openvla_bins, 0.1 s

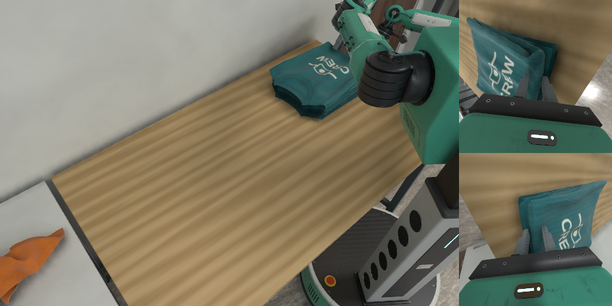R 560 -376 1490, -45 81 38, -61 3 -79, 27. L 470 -459 1554, -44 81 38, 61 -4 79, 27. Base. Camera 989, 0 -64 -77

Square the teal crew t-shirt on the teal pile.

131 125 128 131 131 125 63 131 125 128 131 131 125 63 128 128 128
